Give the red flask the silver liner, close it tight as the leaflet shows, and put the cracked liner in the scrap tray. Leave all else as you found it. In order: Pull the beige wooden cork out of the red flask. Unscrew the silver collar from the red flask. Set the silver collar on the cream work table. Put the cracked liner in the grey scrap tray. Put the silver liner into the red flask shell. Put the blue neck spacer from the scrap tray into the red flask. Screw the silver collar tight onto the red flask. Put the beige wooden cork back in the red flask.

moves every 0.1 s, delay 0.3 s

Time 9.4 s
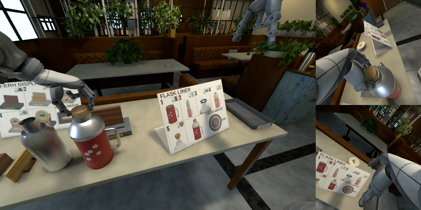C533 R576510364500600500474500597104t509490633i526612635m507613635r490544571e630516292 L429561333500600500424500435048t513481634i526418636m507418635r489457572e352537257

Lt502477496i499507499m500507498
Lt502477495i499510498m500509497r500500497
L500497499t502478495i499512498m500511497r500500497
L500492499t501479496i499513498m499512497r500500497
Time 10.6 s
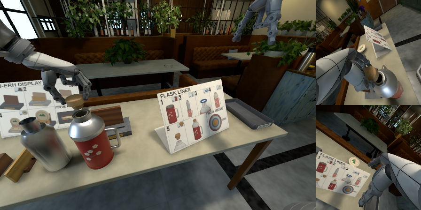C533 R576509364500600500474500597104t509490633i526612635m507613635r490544571e630516292 L428549335500600500420500440043t514479634i526421636m506421635r489456563e354532260

L472532533500510500500t501478495
L471537531501511501500t501478495
L470539526501511501500t501478495
L467541521501511501500t501478495e505520512
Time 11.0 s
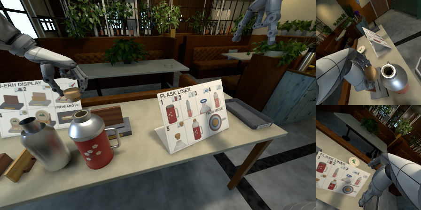C533 R576509364500600500474500597104t509490633i526612635m507613635r490544571e630516292 L419550346500600500413500450043t514479634i526421636m506421635r489454560e357536267

L463541514500511501500t501478495m501510497
L461540507500511501500t501478495
L460540501501512500500t501478495
L459540497501512500500t501478495
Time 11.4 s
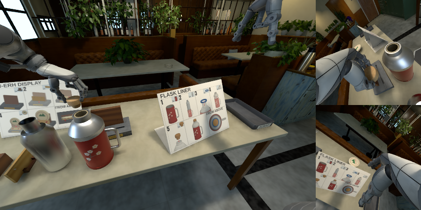C533 R576509364500600500474500597104t509490633i526612635m507613635r490544571e630516292 L407567357500600500406500465043t514479634i526421636m506421635r488453560e359545273

L460541495500511501500t501478495
L463543494500511501500t501478495
L468544495500511501500t501478495e504515505
L473545496500510501500t501478495
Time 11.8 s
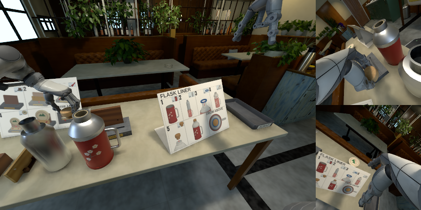C533 R576509364500600500474500597104t509490633i526612635m507613635r490544571e630516292 L390584359501600500402501481043t514479634i527421636m507421635r488453560e359554273

L480542497500509501500t502478495i497511497
L487539497500509501500t502478495
L492533498500507501500t502477495
L496527498500505501500t502478495
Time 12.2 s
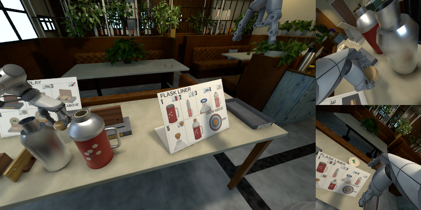C533 R576509364500600500474500597104t509490633i526612635m507613635r490544571e630516292 L376602357501600500400501496043t514479634i527421636m507421635r488453560e360560275

L499519498500503501500t502478495
L500513499500502501500t502478495
L500509499t502478495
L500506499t502478495
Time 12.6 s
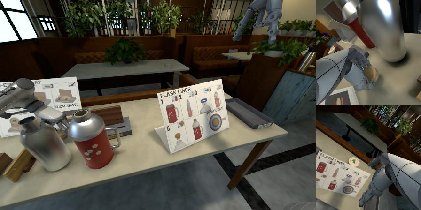C533 R576509364500600500474500597104t509490633i526612635m507613635r490544571e630516292 L372616356500600500400500507043t514479634i526421635m507421635r488453560e362567277

L500504498t502478495
Lt502478495
Lt501478495
Lt501477495
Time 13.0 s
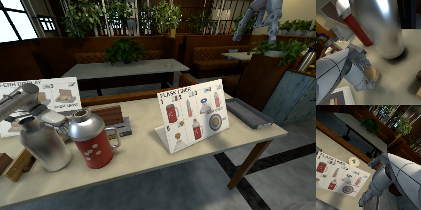C533 R576509364500600500474500597104t509490633i526612635m507613635r490544571e630516292 L372621357500600500400500509043t514479634i526421635m507421635r488453560e363569278

Rt500502501i500499500 Lt501478495i499511498m500509498
R497500498t501506501i500496501m500496500 L500499499t501490498i499505499m500504499
R494503498500500501500t501509501i500493500m500493500 Lt500501500i499500500m500501500
R488507496500500502500t502510500i500491500m500490500 L500498499i500499500m500499500
R481511495499500503500i500490500m500490500 Li500499500
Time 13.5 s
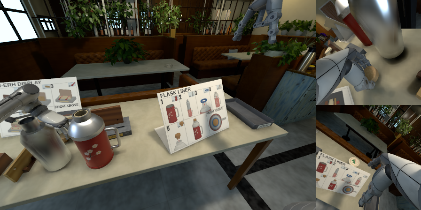C533 R576509364500600500474500597104t509490633i526612635m507613635r490544571e630516292 L372622356500600500400500508043t514480634i526421635m507421635r488453560e363570278

R472516493499501505500i500490500m500489500 L500498499t500499500i500499500m500499500
R464521492499501507500t500502499i500490500m500489500 L500498499t500501500i500498500m500498500
R458526491499501508500t501506500i500490500m500489500 L500495499t499505500i500495500m500494500r500501501
R454528490498501508500t501509500i500490500m500490500e499501505 L500491498t499508500i500492500m500491500r500502505
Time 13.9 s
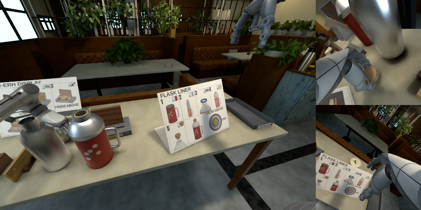C533 R571512363498600499474500597083t511502635i526601636m506602635r490544571e630517292 L372621357500600500400500508047t513482634i526419635m507420635r488453560e363569278

R453529490498501509500t502510500i500489500m500490500 L500484498500502500500t499508500i500491500m500490500r501503507
R452529489498500509500t502510500i500489500m500489500 L501477499500506500500m500494500r501502507
R453530490498500509500t502511500i500495500m500495500 L502467499500511500500r500501505
R453530491498501509500t502510500i500497500m500496500 L504457500500514500500r500500504
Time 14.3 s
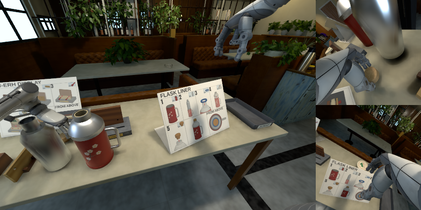C533 R554522360488599497476500597064t512508634i526587636m506588635r490544571e631518293 L372620357500600500400500508057t513486634i526414635m507413635r489455562e363569278

R453530490498501509500t500503499i500496499m500497499 L508450500500517500500e514466519
R453530489498501509500t500512498i499491498m500491498r500500497 L514446500500519500500e517455522
R453530489499501509500t500501500i500499500m500499500r499500500 L519445501500520500500e522451522
R453530490499501509500t500500501i500501501m500501501r500500501 L526447502499520500500e528449522
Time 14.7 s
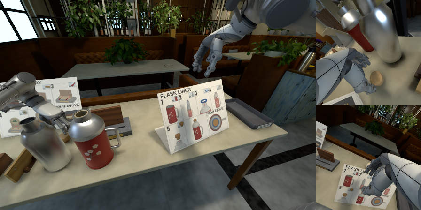C533 R534535356477597495477500597041t514521634i526578636m506579635r490544571e628519298 L373607357500600500402500522068t512491634i526408635m507408635r489457570e365563281

R452530490498500509500t499497501i500505501m500504501 L533452503499520500500e534445521
R452530490498500509500 L539456504500520500500e540441520
R453531490499501509500 L543461502500519500500e543446518
R453530490499501509500 L547463499500519500500e545452516
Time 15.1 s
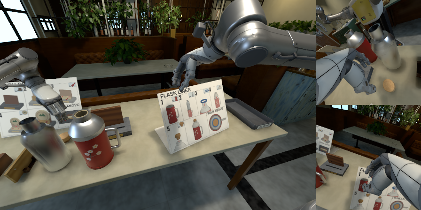C533 R514548352466594493478500598033t514525634i525574635m506575635r489544571e623523309 L380586358500600500412500548068t512491634i526408635m507408635r489456571e372544289

R452530489499501509500e461552546 L547466493500519500500e540458509
R452531490498501509500e455569547 L545467485500520501500e530463502
R453530491498501509500e455564537 L540468477499520500500e518467493
R454529490499501509500e457549527 L536469468499520500500e508470487
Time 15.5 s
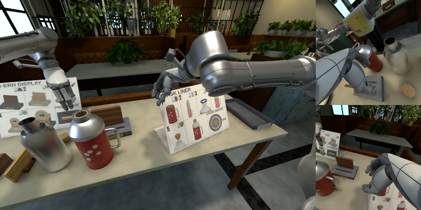C533 R494560348455589491479500598036t514524634i525577635m506577635r490544571e611530323 L397570359500600501429500570068t512491634i526408635m507408635r489456571e387520294

R459526490499501508500 L532472462499519500500e501475483
R464522491499501507500 L529476461499517500500e499480483
R471518494499501505500 L525484465499515499500e498485486
R478516495500501504500 L522493469499514499500e497490490
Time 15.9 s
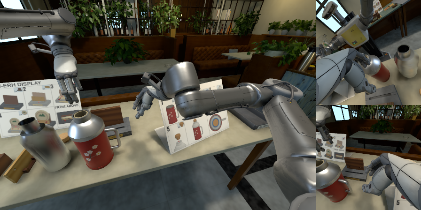C533 R475573344445583489480500598036t514524634i525577635m506577635r490544571e593553338 L415557351500600501452499588068t512491634i526408635m507408635r489456571e394504290

R485511497500501503500 L517504476499512499500e497497495
R490507498 L512512485500509500500
R495504498500500501500 L506514492500506500500
L502511496499504500500
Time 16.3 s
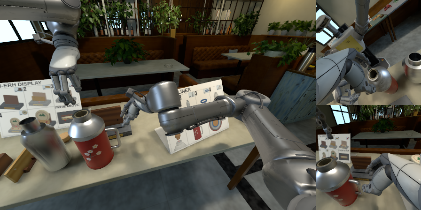C533 R462581341439578488481500598036t514524634i525577635m506577635r490544571e582565342 L426550337500600501473499596068t512491634i526408635m507408635r489456571e393496283

L500506498
hold
hold
hold
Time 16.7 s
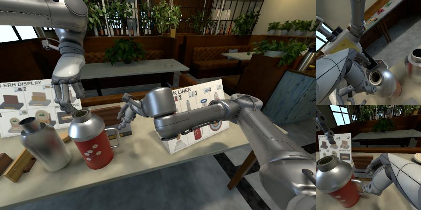C533 R459583341437577488481500598036t514524634i525577635m506577635r490544571e579568343 L429554333500600500483500599068t512491634i526408635m507408635r489456571e392496282

hold
hold
R500498498
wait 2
Rt500501500 L500500498i500501500
R498502498t501504500i500496500m500496500 L500503498t501497500i500502500m500503500
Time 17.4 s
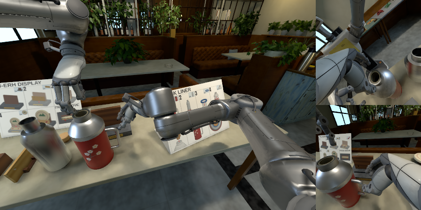C533 R459583341437577488481500598036t514524634i525577635m506577635r490544571e579567343 L429555333500600500483500599068t512491634i526408635m507408635r489456571e392497283

R495505498t501505500i500495500m500495500 L500507498t500495500i500503500
R491511497500501500500i500495500m500495500 L500513499t500499500i500501500m500501500
R487515496t500503500i500498500m500499500 L501518499t500499500i500501500m500501500e499507505
R485518495500501500500t501511497i500495498m500495498r500500498 L501520499e499507505
